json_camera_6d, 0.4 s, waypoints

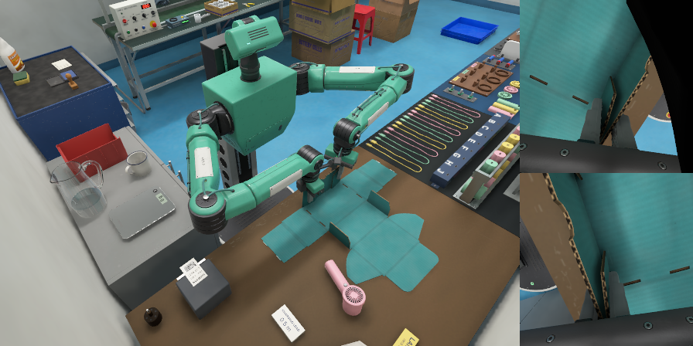R 183 92 1139, 11 67 74, 52 59 -61, 7. L 298 6 1182, 1 72 69, -83 -38 40, 12. Base. Camera 931, -5 -69 -72
{"right": {"position": [0.183, 0.092, 1.139], "rotation": [0.847, -0.449, 0.286, 0.522, 0.594, -0.613], "gripper": 0.007}, "left": {"position": [0.298, 0.006, 1.182], "rotation": [-0.551, 0.579, -0.601, -0.834, -0.377, 0.402], "gripper": 0.012}, "base": [0.000, 0.000, 0.000]}

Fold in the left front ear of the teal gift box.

{"right": {"position": [0.184, 0.094, 1.142], "rotation": [0.850, -0.446, 0.281, 0.517, 0.598, -0.613], "gripper": 0.000}, "left": {"position": [0.290, 0.005, 1.184], "rotation": [-0.617, 0.536, -0.576, -0.787, -0.428, 0.445], "gripper": 0.000}, "base": [0.000, 0.000, 0.000]}
